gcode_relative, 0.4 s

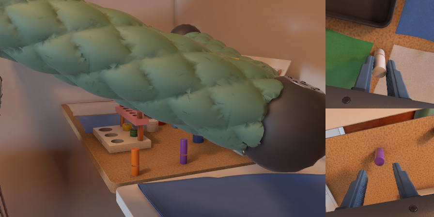R 611 -27 113, 0 0 -100, -100 -2 0, 42. L 698 633 53, 0 0 -100, -100 -2 0, 22. Base. Camera 203 -849 354, 38 90 -22, 92 -39 0

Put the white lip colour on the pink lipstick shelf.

T2 G91 G1 X0.4 Y-0.1 Z-0.1 A0.0 B0.2 C0.0 S14.3
